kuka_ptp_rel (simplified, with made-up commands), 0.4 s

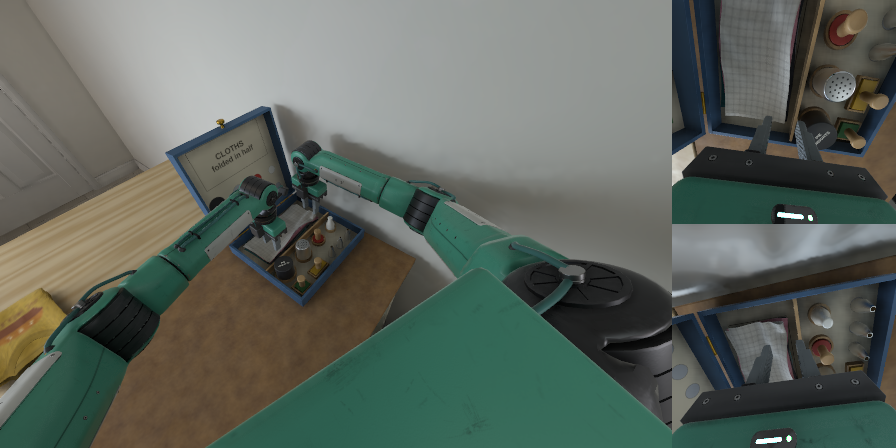R joints 53 31 -52 67 -125 90 -87, 712 -300 880, 3 1 -100, -93 -37 -3, 35. L joints 62 -7 -75 55 55 -88 -10, 638 -127 879, 3 1 -100, -93 -36 -4, 35. Torso joints 731. Base. Head -31 49. Camera 124 -43 1519, 56 -34 -75, -52 -85 0

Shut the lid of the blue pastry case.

R: PTP_REL {A1 2.33, A2 -0.27, A3 -0.05, A4 -0.20, A5 1.16, A6 3.10, A7 0.16}
R: GRIP(42.9)
L: PTP_REL {A1 1.50, A2 0.44, A3 1.92, A4 0.86, A5 1.81, A6 -2.54, A7 -0.60}
L: GRIP(42.6)
